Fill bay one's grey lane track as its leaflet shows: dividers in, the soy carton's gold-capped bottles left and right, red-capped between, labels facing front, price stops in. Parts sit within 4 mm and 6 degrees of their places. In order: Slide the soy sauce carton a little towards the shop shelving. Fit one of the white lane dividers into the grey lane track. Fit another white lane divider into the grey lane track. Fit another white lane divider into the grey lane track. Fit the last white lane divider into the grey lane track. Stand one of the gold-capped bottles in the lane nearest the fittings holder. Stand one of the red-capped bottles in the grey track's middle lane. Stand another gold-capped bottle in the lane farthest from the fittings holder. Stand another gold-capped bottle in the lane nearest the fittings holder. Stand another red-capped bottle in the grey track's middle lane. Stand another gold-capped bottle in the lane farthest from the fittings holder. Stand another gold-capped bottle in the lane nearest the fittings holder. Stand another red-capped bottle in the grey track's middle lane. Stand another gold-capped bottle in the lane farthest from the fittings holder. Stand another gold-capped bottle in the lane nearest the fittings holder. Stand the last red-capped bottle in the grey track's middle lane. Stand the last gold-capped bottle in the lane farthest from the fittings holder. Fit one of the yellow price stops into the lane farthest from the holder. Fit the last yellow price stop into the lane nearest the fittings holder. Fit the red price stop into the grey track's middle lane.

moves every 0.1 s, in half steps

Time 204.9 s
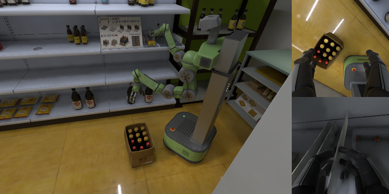C536 R522622709456551574589514543000t518489649i518503644m482503645r482488650e587647628 L485719546500600500561500579126t519574647i518426647m482426647r482574647e552677515

R597496492497502499500
R600498486t501503497i500497497m500497496r500501497
R602498485497502499500t501505496i500496496m500496495r500499497
R599498484t501507495i500494495m500495495
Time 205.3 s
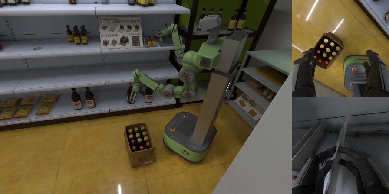C536 R543621706457552574590515542000t519488647i518503642m482503642r482487648e598653628 L485719546500600500561500579126t519574647i518426647m482426647r482574647e552677515

R599496484497500499500t500509495i500491495m500494495r500505496
R599496484496500497500t500510496i500489496m500493497r500509496
R599498484t499512497i500487496m500492498r500514496
R591498486497500499500
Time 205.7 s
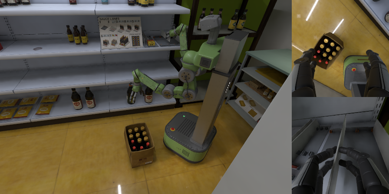C536 R564621703457553573590515541000t519489646i518503642m482502641r482487646e609656628 L485719546500600500561500579126t519574647i518426647m482426647r482574647e552677515

R578498490496500500500
R554500495495500498500t500503499i500496497m500498500r500506500
R534502501494502496500t501504498i500494495r500508499
R517502503t501505497i500492494m500496500r500511498
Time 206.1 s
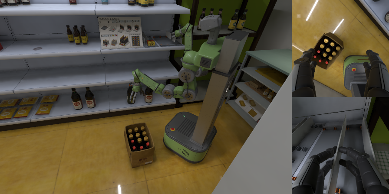C536 R576621702458556572590515541000t518488648i518504643m482503643r482487648e616656628 L485719546500600500561500579126t519574647i518426647m482426647r482574647e552677515

Rt501508495i500490492m500494498r500514495
Rt500509494i500487492m500492496r500515493
Rt500511494i500486492m500490494r500514493
hold
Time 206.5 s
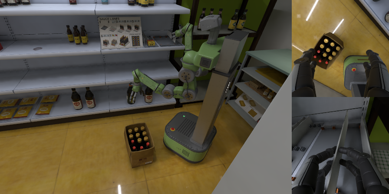C536 R577622703459557571590515540000t519489646i518503641m482503643r482489648e617656628 L485719546500600500561500579126t519574647i518426647m482426647r482574647e552677515

hold
R494498496498500501500t499502501i500498501m500497499r500502498
R489502496496500500500t499504502i500496502m500496498r500503497
R490508498495500498500t499506501i500494501m500494497r500505496
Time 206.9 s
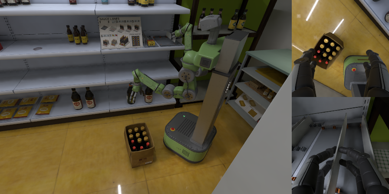C536 R575622702459558570590516540000t518488648i518504643m482503643r482487648e616655628 L485719546500600500561500579126t519574647i518426647m482426647r482574647e552677515

R496512500495498498500t499509499i500491499m500492496r500509495
R501514502495498498500t500511496i500490496m500490495r500512494
R505512506t501513493i500489493m500489494r500514494
R504506507499498498500
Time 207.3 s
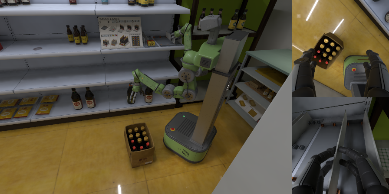C536 R575625703459560568590516540000t518488649i518502644m482503643r482488646e616655629 L485719546500600500561500579126t519574647i518426647m482426647r482574647e552677515

R504502507499496498500
hold
Rt500503498i500497498m500497499r500504501
Rt500504496i500495496m500495498r500506501
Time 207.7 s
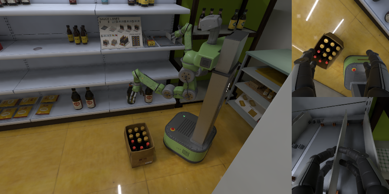C536 R575625703458561567589516542000t518488648i518503643m482503642r482488647e617655629 L485719546500600500561500579126t519574647i518426647m482426647r482574647e552677515

Rt500506496i500494495m500494498r500508501
Rt500509495i500493494m500492497r500512498
Rt500512495i500491495m500492497r500515495
Rt500514495i500490495m500491496r500513494
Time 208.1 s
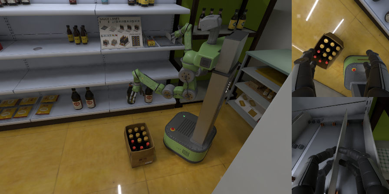C536 R575625704458561567589516542000t518488646i518503641m482502642r482488650e617655629 L485719546500600500561500579126t519574647i518426647m482426647r482574647e552677515

hold
hold
R503492501t500502500i500496500m500498499r500502497
R502482499t500503500i500493500m500498498r500500497
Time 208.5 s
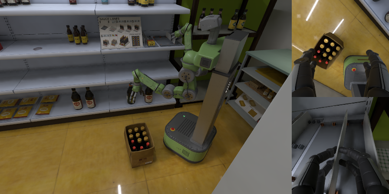C536 R575625704458561567589515542000t518489647i518504642m482502642r482487649e617654629 L485719546500600500561500579126t519574647i518426647m482426647r482574647e552677515

R503474496t500504500i500491500m500497498
R504472494504502498500t501507498i500489498m500496497r500505496
R504486491507502496500t501511496i500488496m500495498r500510495
R504504489510504497500t501514493i500489493m500494498r500514495
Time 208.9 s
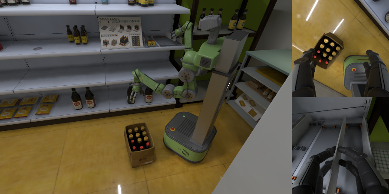C536 R576620703459560569590513542000t519487649i518501645m482501641r482486646e616652629 L485719546500600500561500579126t519574647i518426647m482426647r482574647e552677515

hold
R503502496
Rt499504498i500499497m500498500r500506500
Rt499506496m500497499r500508499
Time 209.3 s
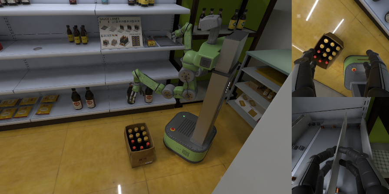C536 R576622703461558571591512541000t519488648i518503644m482502642r482487647e616654628 L485719546500600500561500579126t519574647i518426647m482426647r482574647e552677515

Rt498508495i500499496m500496498r500511498
Rt499509495i500495495m500494497r500514496
Rt499509496i500490494m500492496r500515495
Rt500509497i500486494m500489495r500516493
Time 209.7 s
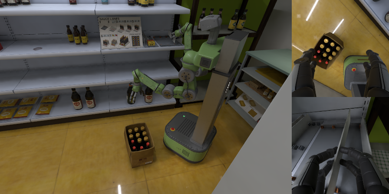C536 R576622702461558571591512541000t517490646i518506642m482504643r482489648e616654628 L485719546500600500561500579126t519574647i518426647m482426647r482574647e552677515

hold
R494498496499500498500
R486498494496500497500t501501500i500495499m500496498r500501497
R484502495495500498500t502501500i500492499m500494497r500500497
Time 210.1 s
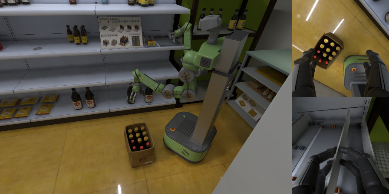C536 R575622702461560570591511540000t518489647i518504642m482504643r482489648e615653628 L485719546500600500561500579126t519574647i518426647m482426647r482574647e552677515

R487506496493500499500t503502500i500489498m500492496r500499497
R495512498495498498500t502505499i500487496m500490496r500504496
R503512501496498500500t501508497i500486493m500490495r500509496
R510510506496496502500t499512495i500487492r500515496
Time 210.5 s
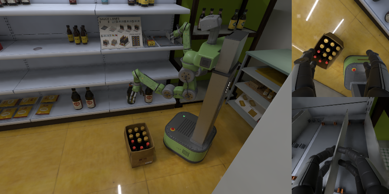C536 R573624702461563567591512541000t520486649i518500643m482500642r482485647e614653628 L485719546500600500561500579126t519574647i518426647m482426647r482574647e552677515

R513504509498492501500
R513502507500492500500
R510500506500494500500t499505498i500501499m500501500r500506499
R505498502t498508496i500501497r500509498
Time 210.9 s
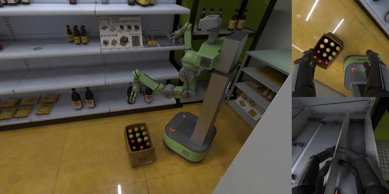C536 R575625704458563565588513545000t519487648i518501643m482501642r482486648e617653630 L485719546500600500561500579126t519574647i518426647m482426647r482574647e552677515

Rt498511494i500502497r500512496
Rt498513493i500498496m500498499r500515495
Rt499513494i500494496m500495498r500515494
Rt500511495i500488496m500491496r500515493
